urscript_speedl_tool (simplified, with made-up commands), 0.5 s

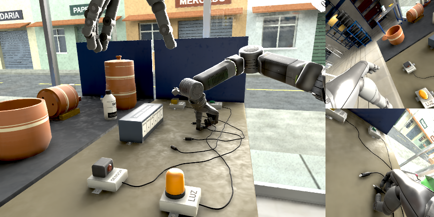R 170 355 939, 0 100 0, 74 0 67, 10, tips 17 29 107, 17 65 108, 6 43 75, -10 40 66, -22 39 60. L -46 -5 389, 0 100 0, 98 0 -22, 96, tips 15 12 123, 21 -106 124, 4 -106 125, -13 -107 122, -28 -104 102. Base. Camera 351, -1 26 96, 100 3 0

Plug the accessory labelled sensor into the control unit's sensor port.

right: speedl(in_tool([0.000, -0.001, 0.002, 0.00, 0.00, 0.00]), a=5)
right: rq_move(250)
right: set_thumb([0.000, 0.006, 0.000])
right: set_index([0.002, -0.013, 0.000])
right: set_middle([0.000, 0.000, 0.000])
right: set_ring([0.000, 0.000, 0.000])
right: set_little([0.000, 0.000, 0.000])
left: speedl(in_tool([-0.001, 0.000, 0.000, 0.00, 0.00, 0.00]), a=5)
left: rq_move(0)
left: set_thumb([0.000, 0.000, 0.000])
left: set_index([0.000, 0.000, 0.000])
left: set_middle([0.000, 0.000, 0.000])
left: set_ring([0.000, 0.000, 0.000])
left: set_little([0.000, 0.000, 0.000])
set_base([0.000, 0.000, 0.000])
